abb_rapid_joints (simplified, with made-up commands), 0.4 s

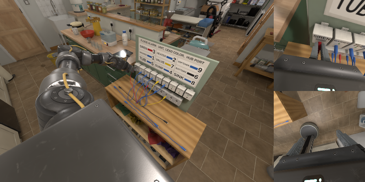R joints -20 134 30 127 -64 33 155, 392 -382 442, 0 0 -100, 0 -100 0, 110. L joints 65 77 -90 82 -15 -8 -86, 604 642 204, 76 6 -64, 8 -100 0, 11. Torso joints 870. Base. Head 48 47. Camera 104 60 745, 46 51 -73, 74 -67 0
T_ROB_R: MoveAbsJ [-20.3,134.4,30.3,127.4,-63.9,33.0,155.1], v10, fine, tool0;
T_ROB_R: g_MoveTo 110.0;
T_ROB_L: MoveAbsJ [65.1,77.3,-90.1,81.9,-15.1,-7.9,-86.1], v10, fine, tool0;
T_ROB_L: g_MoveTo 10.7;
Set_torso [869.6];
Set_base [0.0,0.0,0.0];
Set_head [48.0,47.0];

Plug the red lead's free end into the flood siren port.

T_ROB_R: MoveAbsJ [-20.3,134.4,30.3,127.5,-63.9,32.9,155.2], v10, fine, tool0;
T_ROB_L: MoveAbsJ [64.9,77.7,-90.1,82.4,-14.9,-7.8,-86.1], v10, fine, tool0;
T_ROB_L: g_MoveTo 20.7;
Set_base [-0.2,0.0,0.0];
Set_head [47.8,47.0];
